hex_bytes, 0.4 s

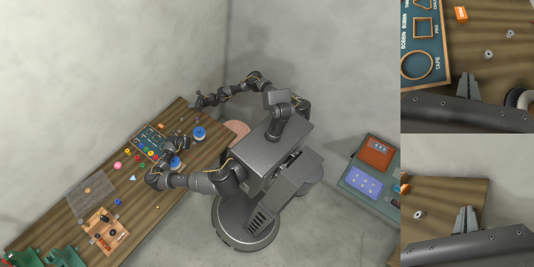R -118 1377 1099, -79 57 23, 28 0 96, 3. L -190 1377 800, -28 81 51, 88 0 48, 2. Base. Camera 1392, -3 85 53, 100 3 0

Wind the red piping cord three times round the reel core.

7FA8007FF800800800F208338047B48077F67F5D0D8008007FD
